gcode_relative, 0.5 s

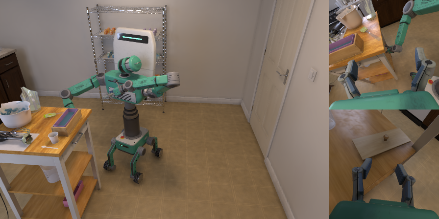R 573 -328 80, 77 -33 -55, -39 -92 1, 56. L 351 44 552, 35 -85 -41, -94 -32 -12, 116. Base. Camera 1584 1207 1372, -77 -40 -50, -46 89 0

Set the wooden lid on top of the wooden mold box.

T1 G91 G1 X82.4 Y-28.6 Z-8.3
